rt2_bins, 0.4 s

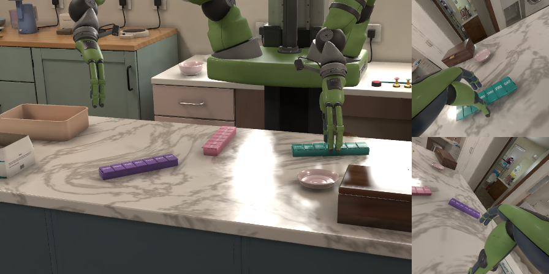R 800 -321 133, 13 1 -99, 80 59 11, 118, tips 15 -28 141, 23 110 144, 6 110 144. L 671 265 32, 0 0 -100, -94 -34 0, 62, tips 19 -27 147, 23 -104 144, 6 -104 144. Camera 2174 508 540, -89 -34 -31, -35 94 -3

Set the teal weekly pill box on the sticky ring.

0 128 128 128 128 128 128 0 128 128 128 128 128 128 128 128 128 128 128 126 128 128 128 121 128 128 128 128 128 128 128 128 128
